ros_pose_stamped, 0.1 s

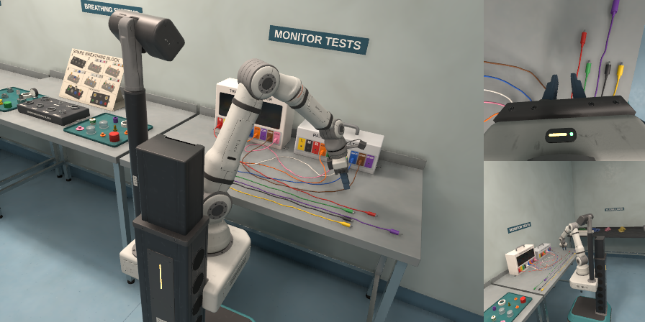R 429 -372 900, 8 -41 -91, -98 -18 0, 25. Base. Camera -748 -417 1557, 82 32 -47, 40 -91 7
pose: {position: {x: 0.4294, y: -0.3720, z: 0.8996}, orientation: {x: 0.751, y: -0.625, z: 0.163, w: 0.136}}
gripper: {position: 0.0249}
base: {forward: 0.0000, left: 0.0000, turn_left: 0.000}

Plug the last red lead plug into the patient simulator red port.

pose: {position: {x: 0.4130, y: -0.4215, z: 0.8890}, orientation: {x: 0.719, y: -0.662, z: 0.156, w: 0.143}}
base: {forward: 0.0001, left: 0.0000, turn_left: 0.000}
